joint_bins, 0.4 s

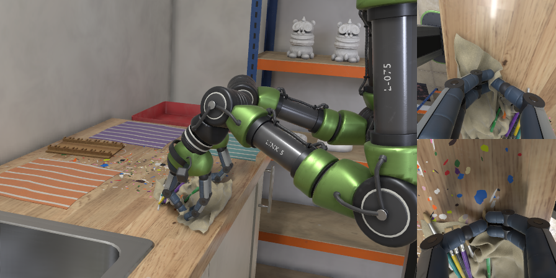R joints -19 -16 123 -12 -69 -162, 410 -128 913, 0 0 -100, -100 -4 0, 0, tips 0 -8 129, 12 7 131, -12 7 130. L joints -26 -18 128 -15 -74 -150, 376 96 925, -2 -8 -100, 100 6 -3, 0, tips 0 14 143, 12 3 144, -12 4 145. Torso joints 697. Base. Camera 86 950 1330, 28 -92 -27, -95 -30 5

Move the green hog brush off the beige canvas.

129 128 131 129 125 126 0 128 128 128 128 128 128 128 128 128 128 128 128 128 128 128 1 128 128 128 128 128 128 128 128 128 128 128 128 128
